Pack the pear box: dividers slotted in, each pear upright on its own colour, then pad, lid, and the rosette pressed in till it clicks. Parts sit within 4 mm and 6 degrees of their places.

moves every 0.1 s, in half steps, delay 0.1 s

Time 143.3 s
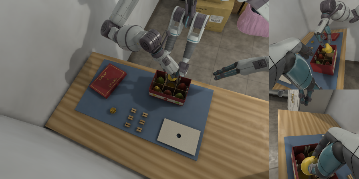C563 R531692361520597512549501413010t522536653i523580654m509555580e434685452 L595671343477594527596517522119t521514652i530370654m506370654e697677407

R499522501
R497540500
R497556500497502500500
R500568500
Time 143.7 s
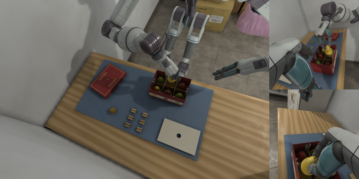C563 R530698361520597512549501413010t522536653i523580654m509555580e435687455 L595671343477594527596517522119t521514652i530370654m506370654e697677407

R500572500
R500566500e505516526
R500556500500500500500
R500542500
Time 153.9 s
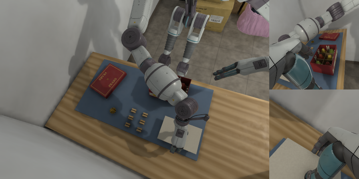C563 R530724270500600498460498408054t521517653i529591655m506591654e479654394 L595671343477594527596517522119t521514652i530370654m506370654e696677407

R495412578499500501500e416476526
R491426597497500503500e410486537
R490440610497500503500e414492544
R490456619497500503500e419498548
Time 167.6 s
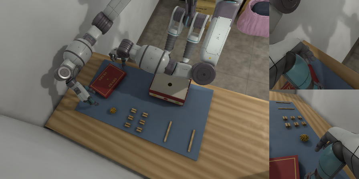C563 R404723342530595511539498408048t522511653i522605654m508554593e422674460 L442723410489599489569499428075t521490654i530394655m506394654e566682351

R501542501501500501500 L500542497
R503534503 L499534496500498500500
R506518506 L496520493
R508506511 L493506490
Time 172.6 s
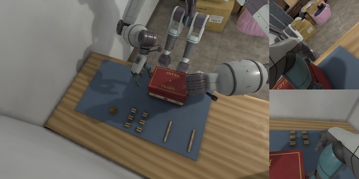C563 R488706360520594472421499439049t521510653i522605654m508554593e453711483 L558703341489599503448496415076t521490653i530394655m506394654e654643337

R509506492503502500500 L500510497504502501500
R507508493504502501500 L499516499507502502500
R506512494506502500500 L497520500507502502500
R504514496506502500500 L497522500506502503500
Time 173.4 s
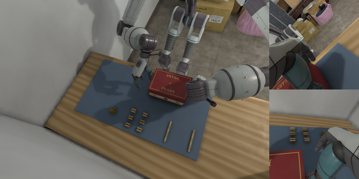C563 R488711359519595477421501439049t522510653i522606654m508554593e454711482 L559711340488599508448500414076t521490653i530394655m506394654e654646337

R506508497 L497508503
Lt493500499
Lm500501499
hold
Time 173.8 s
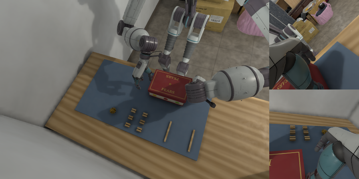C563 R488713359519595477421501439048t522511653i522605654m508554593e454712483 L559713340487599508448500414075t521489653i530394655m506394655e654647338

R503500497t508495501
R497498500 L501500501t493500499
R491496503 L509498497
R489496505t507497500 L513496496t494500499
R486498505t504499500 L516496496
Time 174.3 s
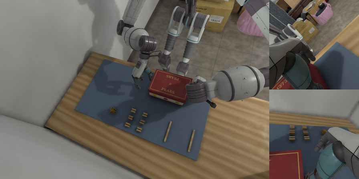C563 R488713360519595477421501439051t524508654i522605654m508554593e454711483 L559713339487599508448500414076t520490653i530394655m506394654e655646338

R490498504t501500499 L511498497t499500500
Rt495502499e493496501 Lt504500500
Rt493503499 Lt506500501
Rt494503500
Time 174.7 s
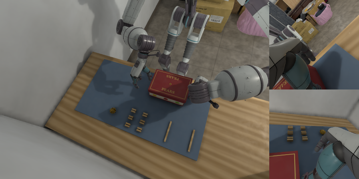C563 R486712361519595477420501440052t528507654i522605654m508554593e453711484 L562712339487599508448500415075t515490652i530394655m506394654e656646339

hold
R500492500
R500480500
R500468500
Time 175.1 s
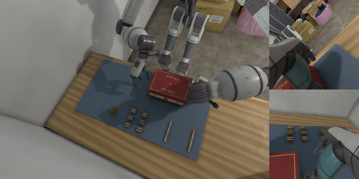C563 R485712361519595477420501440049t522510653i522605654m508554593e452711484 L562712339487599508448500415075t521490653i530394655m506394654e656646339

R500462500
R500466500
R500474500
R500486500
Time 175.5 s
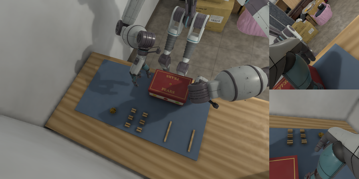C563 R485705361519595476420501440049t522510653i522605654m508554593e452710480 L562712339487599508448500415075t521490653i530394655m506394654e656646339

hold
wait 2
Rt500497500i501504501m500500505
Rt500490501i503512501m499507527
Rt500482500i506515501m497535553
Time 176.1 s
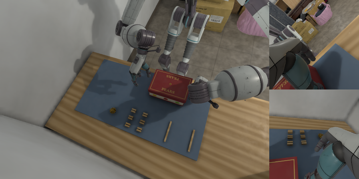C563 R485703361519595477420501440050t522510653i522607655m508554594e452709479 L562712339487599508448500415075t521490653i530394655m506394654e656646339

Rt500480498i507514499m497565553
Rt500486498i505513498m496561533
Rm501536509
Ri501505499m501520500
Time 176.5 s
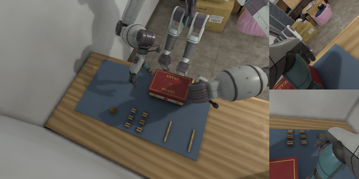C563 R485703361519595477420501440108t522489652i529625655m505610654e452709479 L562712339487599508448500415075t521490653i530394655m506394654e656646339

hold
hold
R499500499t500504501m501500500 L500498500
R489502491501496501500t500507501i500496501m500495500e487490498 L500488500
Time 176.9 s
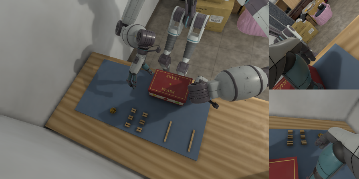C563 R485703361519595477420501440119t522487652i530630653m506629654e452709479 L562712339487599508448500415075t521490653i530394655m506394654e656646339

R476504481503492503500t500510501i500493501m500491500e477484497 L500476500
R452508465503486506500t500511500i500491501m500489500e463474494 L500464500500496500500
R431516449506478509500t500511500i500490500m500489500e453466492 L501458501503488497500
R410518434507470513500t499511500i500490500m500489500e444454485 L504460501507472496500
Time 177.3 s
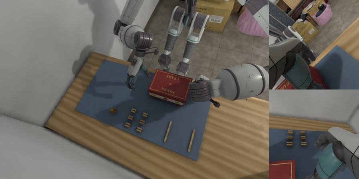C563 R482704358518596479423501437107t522495653i530624655m506623654e448706478 L562709339487599508448500415075t521490653i530394655m506394654e657644338

R401520424508464514500t499511500i500490500m500489500e441446479 L508468503511456495500
R397524422508460514500t500511500i500490500m500489500e442444475 L514480506514446492500
R397524422508458514500t500511500i500489500m500489500e448444470 L514482506514444492500
R398526423507460516500t500509500i500489500m500489500e457446464 L514486506514444492500
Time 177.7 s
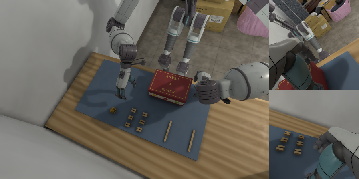C563 R461709343513599490442499419077t521511653i530609655m506607654e436696473 L563701340489599511474508404075t521490653i530394655m505394654e662640340

R399528425507462516500t500503500i500490500m500495500 L513488507513446493500
R409530432505466514500t500502500i500496500m500496500 L513490507513446493500
R422532442504472510500 L514490506513444493500e556466532
R447530460501480507500t501512499i500493499m500495499 L515490507516444493500e559460535
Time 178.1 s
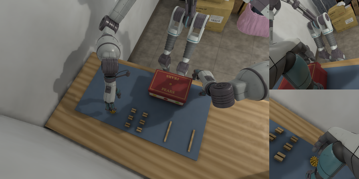C563 R441715328504600498466500406059t521518653i530597655m506598654e429685464 L566698341490598515513516402075t521490653i530394655m505394654e672636345

R469524477501488504500t500501500i500498500m500499500 L515488507514444495500
R489514491t500506500i500495500m500498500 L514490509513444493500
Rt500495500i500503500m500502500 L514490506513444493500
R500500500499500501500m500501500 L514490506513444493500
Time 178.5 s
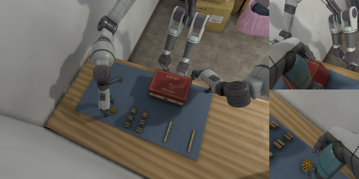C563 R433720322501600501476501403051t521523653i529594655m506595654e428682460 L569696343489597520551523417075t521490653i530394655m505394654e683628352

R500500500t500496500 L514490506513444493500
L514492509513444493500
L514492509513444493500
L515492507513446493500
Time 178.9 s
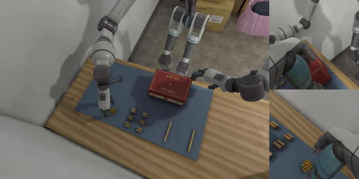C563 R433720322501600500476500403055t521520653i530596654m506596654e428683460 L571693344486596524580525446075t521490653i530394655m505394654e693619361

L517490509513446493500
L518490510513444493500
L518490510511444492500
L520490512511446492500
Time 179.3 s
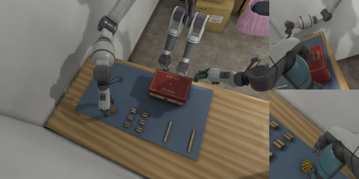C563 R433720322501600500476500403056t521520653i530596654m506596654e428683460 L574692346482595526595524478075t521490653i530394655m505394654e701606371

L520490512510450493500
L517490512507460496500e519454543
L513492507506474497500e511472528
L506496503503488500500
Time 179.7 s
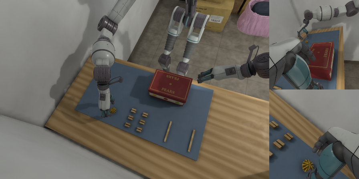C563 R433720322501600500476500403056t521520653i530596654m506596654e428682460 L578690348478594526597518516075t521490653i530394655m505394654e706594381

R500502500
L500500500500500500500
hold
hold
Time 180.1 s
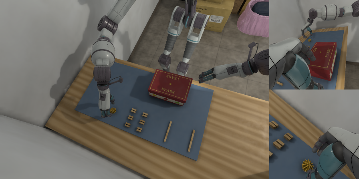C563 R433720322500600500476500403056t521520653i530596654m506596654e428683460 L579689349476594526595518524075t521490653i530394655m505394654e707592382

R500510500 L500500500
R501524499
R501540499
R501544499
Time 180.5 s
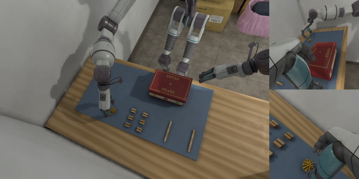C563 R433721322501600500476500403056t521520653i530596654m506596654e429683461 L579689349476594526595517524075t521490653i530394655m505394654e707592382

R500536500
R500524500
R500510500
hold
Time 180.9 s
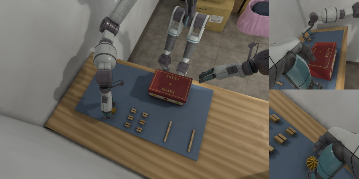C563 R433729322501600500476500403056t521520653i530596654m506596654e431686461 L579689349476594526596517524075t521490653i530394655m505394654e707592382

hold
Rt500504500i500497500m500497500
Rt500506500i500495500m500495500
hold
Rt500504500i500495500m500496500
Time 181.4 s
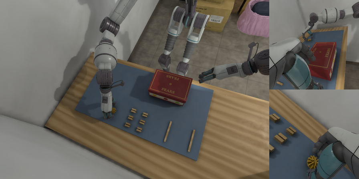C563 R433730322501600500476500403050t521523653i530594654m506593654e431686461 L579689349476594526596517524075t521490653i530394655m505394654e707592382

Rt500504500i500496500m500496500
Ri500496500m500496500
Rt500504500i500496500m500496500
Rt500504500i500496500m500496500
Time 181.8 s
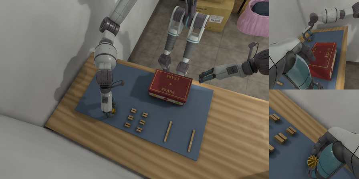C563 R433730322501600500476500403040t522527653i529589654m506588654e431686461 L579689349476594526596517524075t521490653i530394655m505394654e707592382

Rt500504500i500496500m500496500
Rt500499500i500501500m500496500
Rt500503499i500498500m500500499
Rt500509498i500495499m500499499
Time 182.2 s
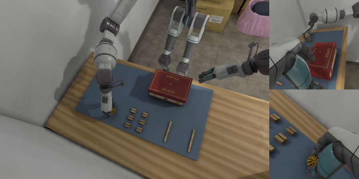C563 R433730322501600500476500403036t522529654i529586655m506585654e431686461 L579689349476594526596517524075t521490653i530394655m505394654e707592382

Rt501514497i500492498m500498499
Rt500510499i500495499
Ri500494499
Rt500509498
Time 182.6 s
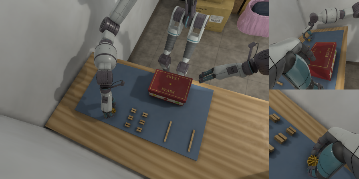C563 R433730322501600500476500403034t522531653i530585654m506585654e431686461 L579689349476594526596517524075t521490653i530394655m505394654e707592382

hold
hold
R500494500
R500486500
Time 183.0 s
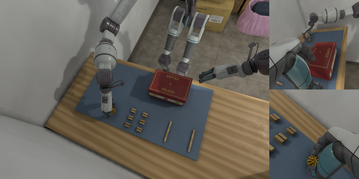C563 R433730322501600500476500403034t522531653i530585655m506585654e431686461 L579689349476594526596517524075t521490653i530394655m505394654e707592382

R500472500
R507458502
R528438509500498500500
R556428518500496500500e486484503
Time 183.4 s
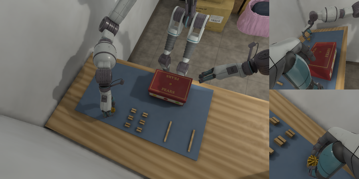C563 R434725322501600500476500403034t522531653i530585655m506585654e430685461 L579689349476594526596517524075t521490653i530394655m505394654e707592382

R586428528500494500500t501510498m500496499
R604438536501492501500t501511498i500493498
R615452539503490500500t501513498i500492498
R620458537501488499500t501513497m500496499
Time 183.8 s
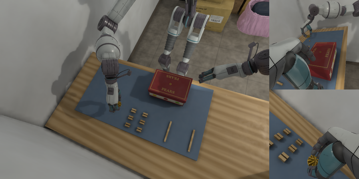C563 R449711327500600499480499402033t522531653i530585655m506585654e428683462 L579689349476594526596517524075t521490653i530394655m505394654e707593382

R624466539501488499500
R625470540501488499500
R625474540501490499500e522514479
R627478542501488499500
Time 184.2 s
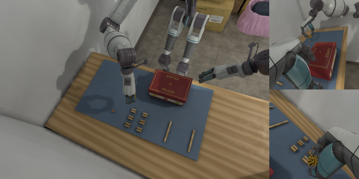C563 R474703335500600499487499401033t522531653i530585654m505585654e432686460 L579689349476594526596517524075t521490653i530394655m505394654e707593382

R627484542501488499500
R625486540501490499500
R625490540503490500500
R625496540503490500500
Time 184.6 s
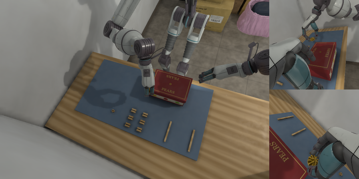C563 R500699344500600499495499400033t522531653i530585654m505585654e438691456 L579689349476594526596517524075t521490653i530394655m505394654e707593382

R618504539501492499500e547522468
R603510534501494499500
R570516524500496500500
R541520513
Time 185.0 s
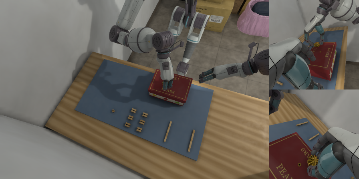C563 R524699352500600500500500400033t522531653i530585654m505585654e448695449 L579689349476594526596517524075t521490653i530394655m505394654e707592382

R514516506
hold
R500500500501498499500
hold
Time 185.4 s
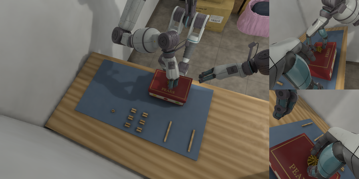C563 R529702354500600500501500400033t522531653i530585654m505585654e451697449 L579689349476594526596517524075t521490653i530394655m505394654e707592382

hold
R499510501
R499520501
R499524501
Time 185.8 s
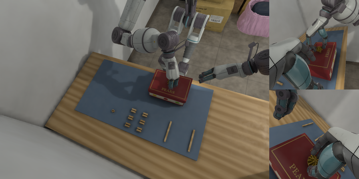C563 R529702354500600500502500400033t522531653i530585654m505585654e450698449 L579689349476594526595518524075t521490653i530394655m505394654e707592382

R499518501500500497500
R499514501
R500510500
hold
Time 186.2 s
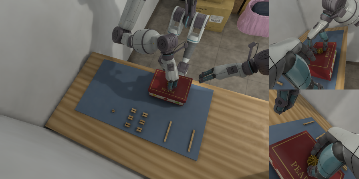C563 R529706354501600501502501400033t522531653i530585654m505585654e451699452 L579689349476594526596517524075t521490653i530394655m505394654e707592382

hold
Rt500509498i499494499
Rt500503500i500498500m500499500
Rt500499500i500501500m500501500
hold
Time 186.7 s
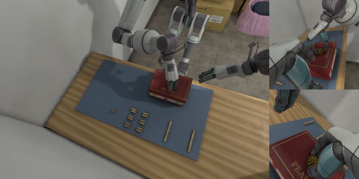C563 R529707354502600500502500400033t522531653i530585655m505585654e451699452 L579689349476594526596517524075t521490653i530394655m505394654e707592382

Ri500501500m500501500
Rt500499500i500501500m500501500
Rt500498500i500503500m500503500
hold
hold
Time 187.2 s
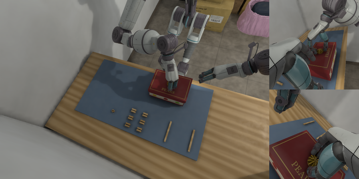C563 R529707354502600501502501400037t522529653i530587655m505587654e451699452 L579689349476594526596517524075t521490653i530394655m505394654e707593382

hold
R500498500
R500490500
R500482500t500502500i500499500m500498500
R499474499t500505500i500495500m500495500
